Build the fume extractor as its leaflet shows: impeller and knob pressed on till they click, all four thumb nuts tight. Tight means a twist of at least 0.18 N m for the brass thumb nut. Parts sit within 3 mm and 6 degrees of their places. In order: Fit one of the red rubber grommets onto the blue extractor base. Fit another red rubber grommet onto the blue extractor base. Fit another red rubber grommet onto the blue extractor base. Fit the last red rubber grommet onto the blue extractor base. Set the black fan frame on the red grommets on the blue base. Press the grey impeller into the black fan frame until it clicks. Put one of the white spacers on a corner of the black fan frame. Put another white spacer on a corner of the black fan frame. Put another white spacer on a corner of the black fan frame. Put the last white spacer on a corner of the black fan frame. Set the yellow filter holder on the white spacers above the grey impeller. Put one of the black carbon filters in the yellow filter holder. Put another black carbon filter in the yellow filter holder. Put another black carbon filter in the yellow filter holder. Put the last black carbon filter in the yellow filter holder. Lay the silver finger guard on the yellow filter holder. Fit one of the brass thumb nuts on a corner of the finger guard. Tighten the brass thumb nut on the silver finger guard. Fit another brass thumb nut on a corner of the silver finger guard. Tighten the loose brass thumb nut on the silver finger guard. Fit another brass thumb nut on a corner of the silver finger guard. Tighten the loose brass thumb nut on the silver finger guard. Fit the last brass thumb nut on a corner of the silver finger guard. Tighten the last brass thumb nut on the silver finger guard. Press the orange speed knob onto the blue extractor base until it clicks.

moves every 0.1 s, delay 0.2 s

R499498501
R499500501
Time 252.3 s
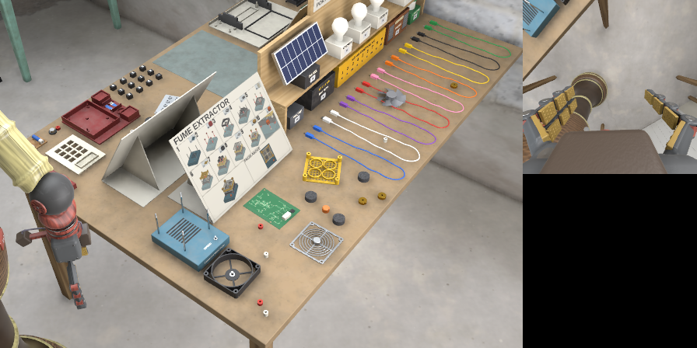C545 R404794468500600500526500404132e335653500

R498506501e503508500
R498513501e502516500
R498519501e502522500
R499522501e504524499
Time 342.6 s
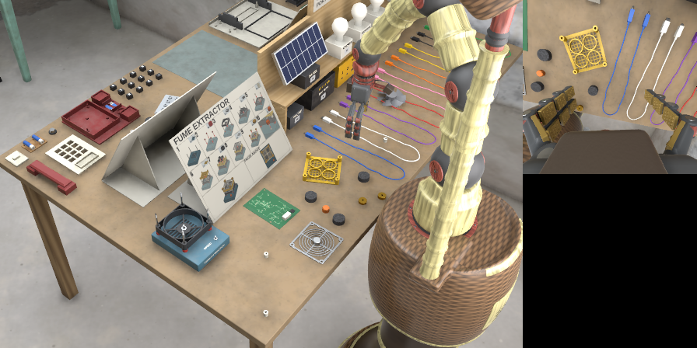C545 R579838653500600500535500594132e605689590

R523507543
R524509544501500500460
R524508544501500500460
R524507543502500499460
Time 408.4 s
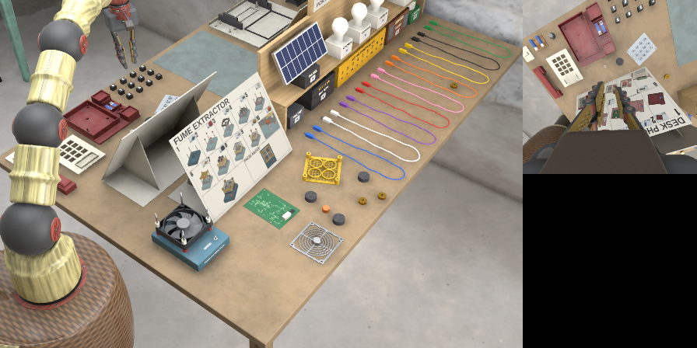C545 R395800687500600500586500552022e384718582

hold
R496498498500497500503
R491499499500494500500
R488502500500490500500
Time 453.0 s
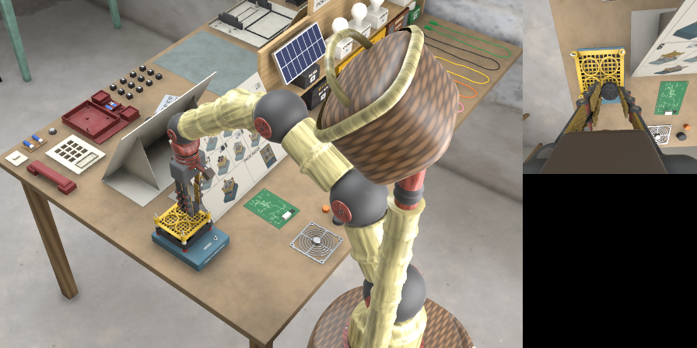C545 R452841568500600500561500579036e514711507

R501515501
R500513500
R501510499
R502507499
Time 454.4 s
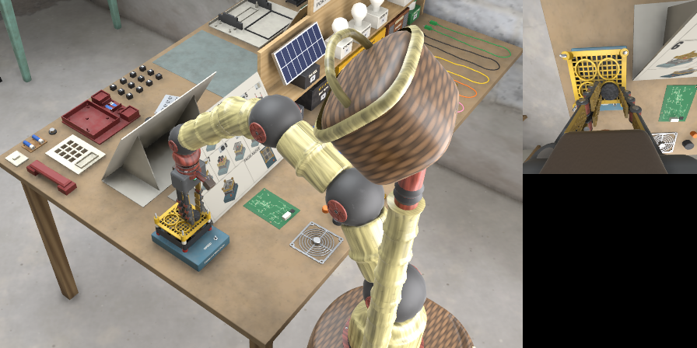C545 R452850569500600500561500579036e512716510

hold
hold
hold
R501489499
R502478500500500500507
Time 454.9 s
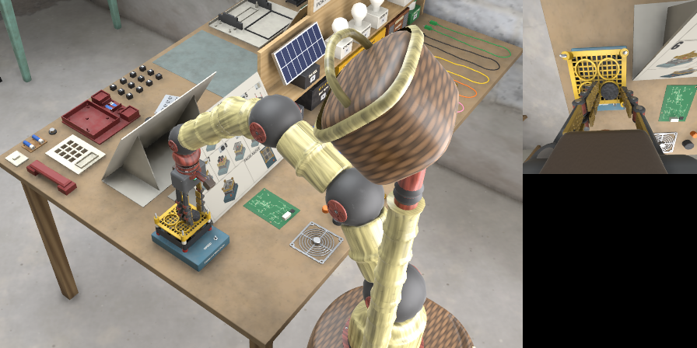C545 R452850569500600500561500579045e512716510

R506467502
R514466505500501500500
R527476512500504500500
R540490519500507500500
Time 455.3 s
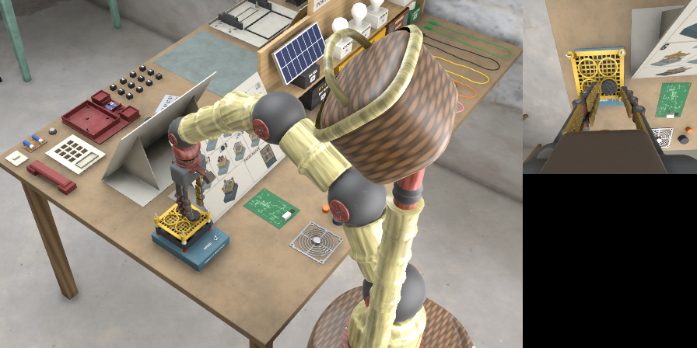C545 R452844569500600500561500579045e514712508

R548500523499508500500
R550501524500508500500
R552503523500508499500
R551504523500508499500
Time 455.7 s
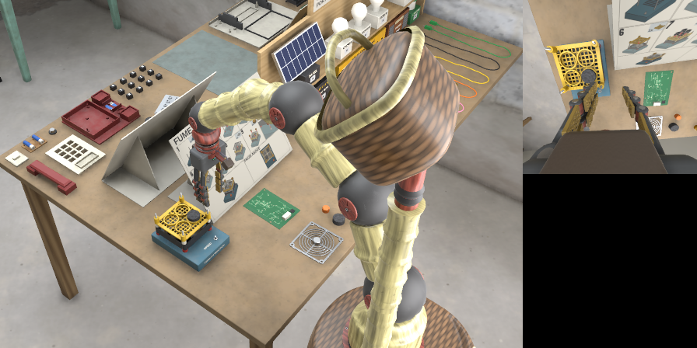C545 R465837575500600500567500575052e523707510

R550505522500508500500
R550506522500508500500
R550505523501508499500
R550505523501508499500
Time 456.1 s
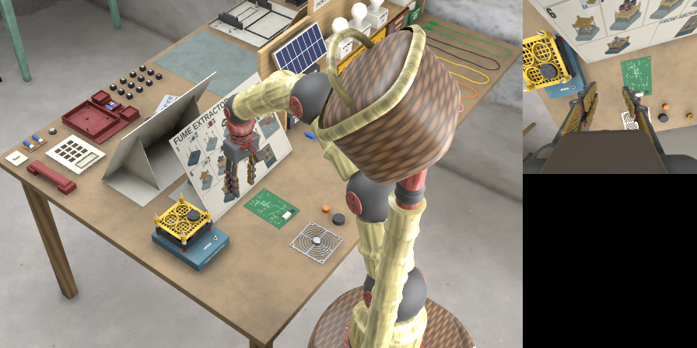C545 R490839587499600499576501565052e534706516

R550505522501508499500
R550506522500508499500
R549506522500507499500
R549506522501507499500
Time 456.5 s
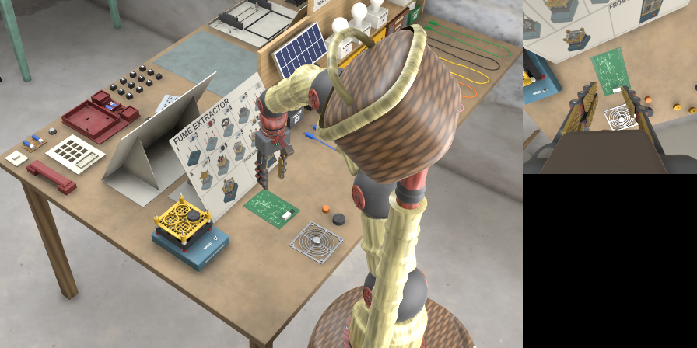C545 R512842598499600500583501555052e544707522

R550505522501508499500
R550504523501508500500
R550505522501508500500
R549506522501508499500
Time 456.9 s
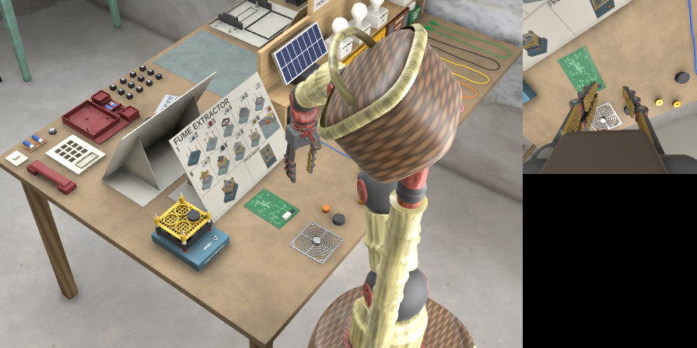C545 R533846608500600499589501545052e554711528

R549506522500508499500
R549505522500508499500
R550505522501508499500
R549506521501508499500
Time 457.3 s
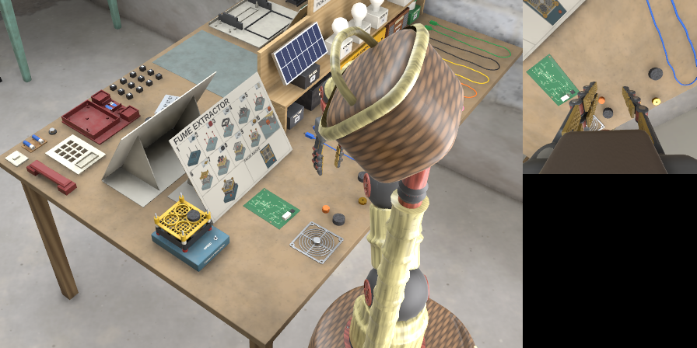C545 R555849619499600499594501534052e565717535

R546505521501507500500
R541506519501506500500
R529510512501505499500
R516512506
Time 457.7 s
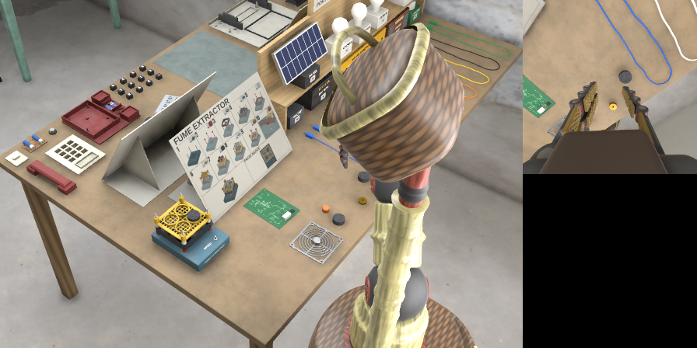C545 R576852629499600499597501523052e575725542

R505508501
hold
hold
hold
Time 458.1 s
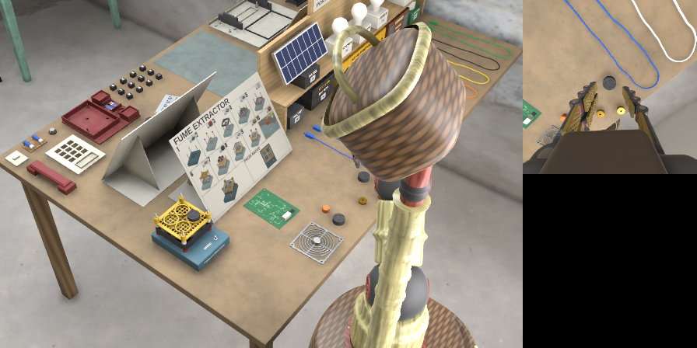C545 R585857634500600500598500519052e580730545

hold
hold
hold
R499498498
hold
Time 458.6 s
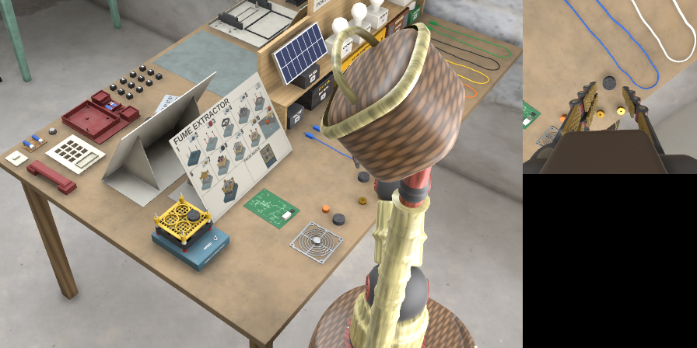C545 R585857634500600500598500519052e580730545

hold
hold
R500505498
R500513498
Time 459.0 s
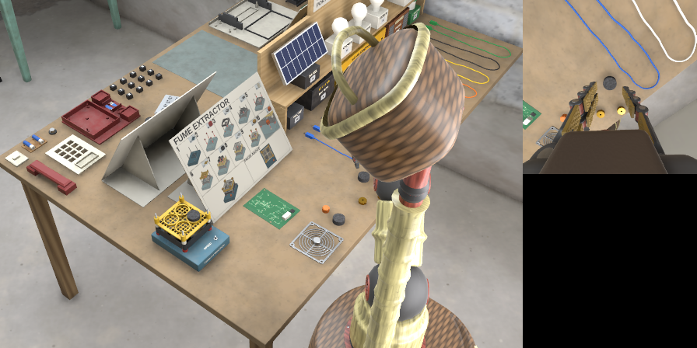C545 R584857633500600500598500519052e579730545

R500521497
R500524498
R500523497
R500517498
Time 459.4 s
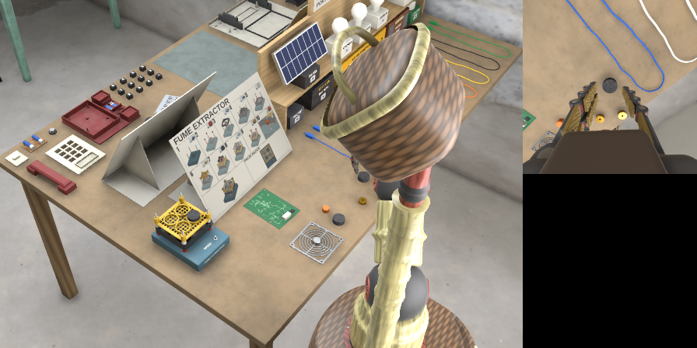C545 R584864633500600500598500519052e579734546

R500511498
R500506498
R500501499
hold
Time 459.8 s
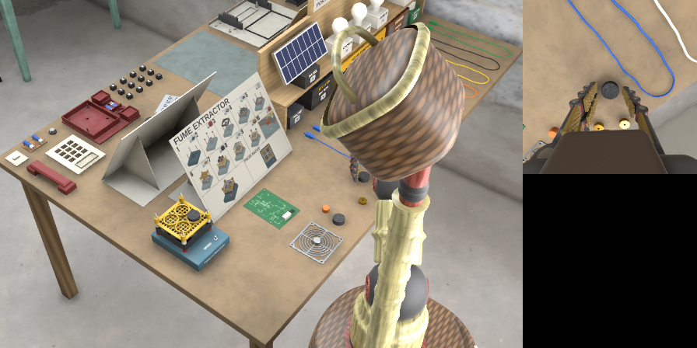C545 R584872633500600500598500519052e580739548

hold
hold
R501498498500500500473
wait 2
R500498499
